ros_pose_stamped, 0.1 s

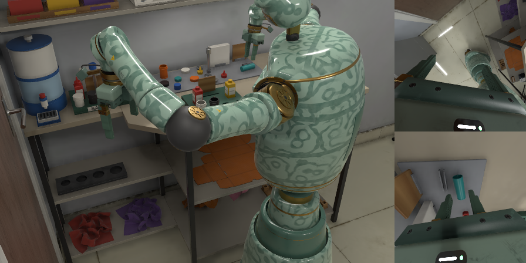R 382 -648 79, 8 16 -98, -83 55 2, 39. L 412 410 324, 0 0 -100, 0 -100 0, 110. Base. Camera -135 1150 889, 34 -76 -56, -92 -39 -3
right_pose: {position: {x: 0.3819, y: -0.6478, z: 0.0790}, orientation: {x: -0.469, y: 0.879, z: 0.050, w: 0.072}}
right_gripper: {position: 0.0390}
left_pose: {position: {x: 0.4125, y: 0.4098, z: 0.3241}, orientation: {x: 1.000, y: 0.000, z: 0.000, w: 0.000}}
left_gripper: {position: 0.1100}
base: {forward: 0.0000, left: 0.0000, turn_left: 0.000}

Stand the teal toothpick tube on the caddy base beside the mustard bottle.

right_pose: {position: {x: 0.3730, y: -0.6613, z: 0.0708}, orientation: {x: -0.447, y: 0.889, z: 0.055, w: 0.085}}
left_pose: {position: {x: 0.4124, y: 0.4099, z: 0.3240}, orientation: {x: 1.000, y: 0.000, z: 0.000, w: 0.000}}
